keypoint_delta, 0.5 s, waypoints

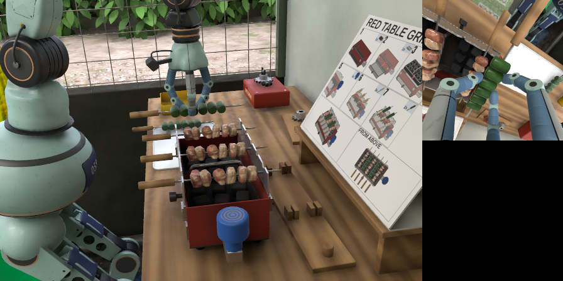R -63 316 880, -1 100 1, -12 -1 99, 36, tips 0 -28 147, 21 14 146, -20 14 146. Base. Camera 507, -2 42 91, 100 5 0

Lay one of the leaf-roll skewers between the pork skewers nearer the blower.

R542500340500500509503501481t500508497i497496499m503496499
